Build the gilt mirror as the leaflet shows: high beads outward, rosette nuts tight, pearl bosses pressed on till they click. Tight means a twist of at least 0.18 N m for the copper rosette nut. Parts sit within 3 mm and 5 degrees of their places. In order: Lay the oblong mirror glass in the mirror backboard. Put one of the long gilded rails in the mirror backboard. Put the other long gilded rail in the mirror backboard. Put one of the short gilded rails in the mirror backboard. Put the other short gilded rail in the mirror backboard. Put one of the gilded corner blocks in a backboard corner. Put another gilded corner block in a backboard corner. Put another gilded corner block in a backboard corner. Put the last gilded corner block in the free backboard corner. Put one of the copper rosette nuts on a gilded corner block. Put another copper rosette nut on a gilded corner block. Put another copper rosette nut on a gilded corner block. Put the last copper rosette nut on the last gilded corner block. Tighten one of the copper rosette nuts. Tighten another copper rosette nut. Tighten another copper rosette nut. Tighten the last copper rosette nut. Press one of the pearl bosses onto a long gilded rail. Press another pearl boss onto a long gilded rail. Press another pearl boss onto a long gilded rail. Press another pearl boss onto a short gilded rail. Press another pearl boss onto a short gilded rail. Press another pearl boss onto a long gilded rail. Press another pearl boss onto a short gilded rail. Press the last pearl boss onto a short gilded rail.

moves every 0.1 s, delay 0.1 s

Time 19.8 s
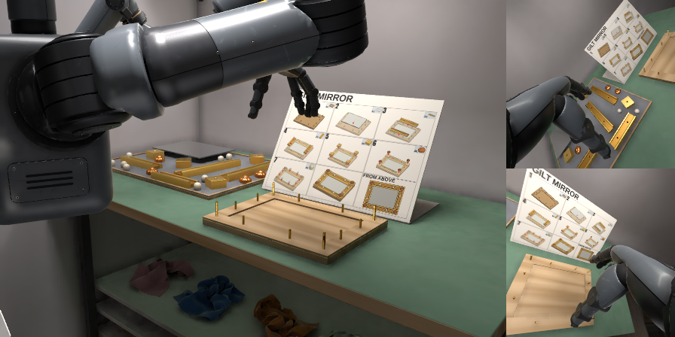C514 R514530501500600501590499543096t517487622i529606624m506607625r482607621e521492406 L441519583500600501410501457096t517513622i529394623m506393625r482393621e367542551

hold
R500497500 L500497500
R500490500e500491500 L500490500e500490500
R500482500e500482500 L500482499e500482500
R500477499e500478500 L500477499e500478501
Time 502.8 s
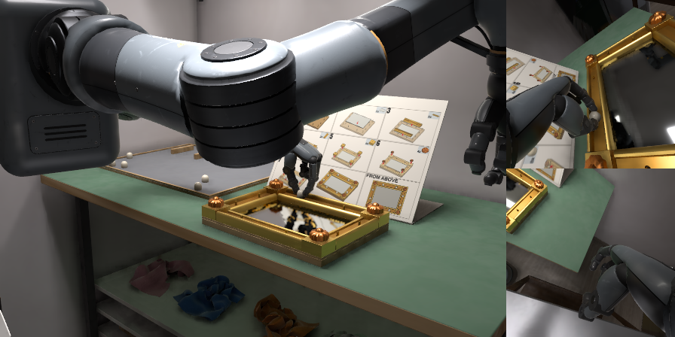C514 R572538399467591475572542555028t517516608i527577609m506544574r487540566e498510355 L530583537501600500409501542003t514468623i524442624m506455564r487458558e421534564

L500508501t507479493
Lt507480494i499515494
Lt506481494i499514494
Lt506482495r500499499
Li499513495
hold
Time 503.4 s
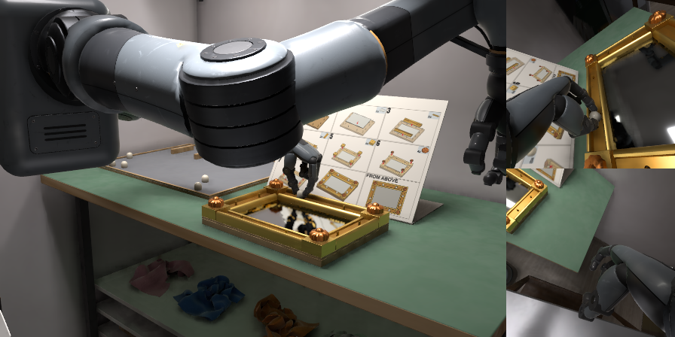C514 R572538399467591475572542555028t517516608i527577609m506544574r487540566e498510355 L530583537502600500409501542004t514469623i524442624m506455564r486457557e421534563

hold
L500506501t503491498i499506498
L500504501t499500500i500501500
Lt500501500i500499500
L500502502t500501500i500498500
L499491502t501501500i500498500
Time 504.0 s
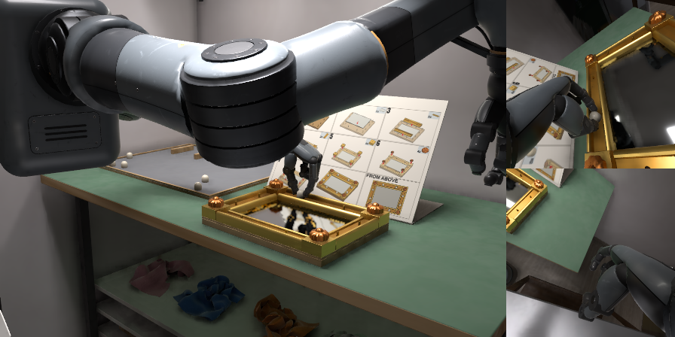C514 R573538399467591475572542555028t517516608i527577609m506544574r487540566e498510355 L530583536501600500409501542007t513472624i525441624m506455564r486457556e421534563

L498478502500501500500t501502500i500498500e499488506
L492471507t502505500i501494500m500501504r500502504e493483511
L482471514500502500500i501493501m500500506r500501505e484485513
R500500501 L470481522500504500500m500500506r500501505
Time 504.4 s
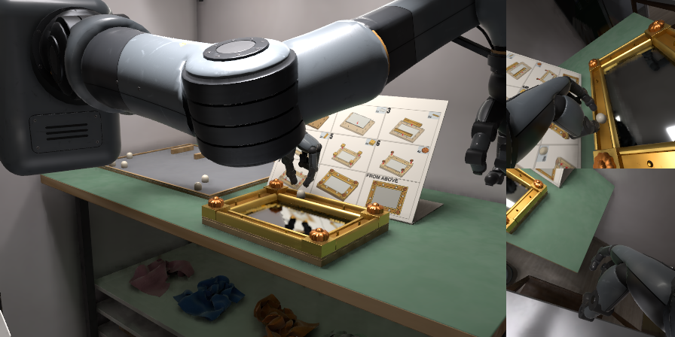C514 R573538399467591475572542555028t517516608i527577609m506544574r487540566e498510354 L529575538501600500409501542011t515474624i525438624m506455565r486457557e419529566

L461493529500505500500t501501500m500500506r500501505
L457499531500505501500t501500500i500499500m500501505r500501505
R499499500 L456500529500505501500i500499500r500501504
L455501526500505500500m500500502
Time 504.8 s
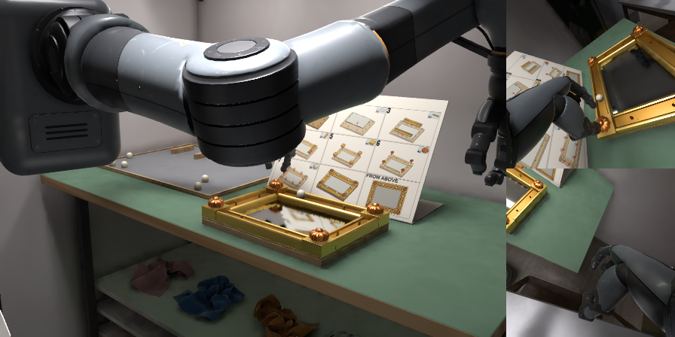C514 R573538399466591475572542555028t517516608i527577609m506544574r487540566e498510355 L513570550501600501412501548016t516476624i525432625m506456573r487459564e404525572

L454501525499506500500
L453501524499506501500e460480503
R500500500 L453501523500505501500
L452501522500505501500
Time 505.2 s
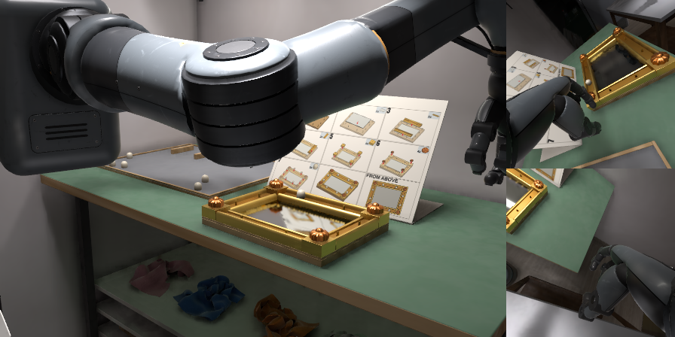C514 R573538399466591475572542555028t517516608i527577609m506544574r487540566e498510355 L493570561501600500416501555016t516476624i525432625m506456575r487460566e385518575

L452503520500506501500
L454511517499506501500
L460519514499505501500
L474523509
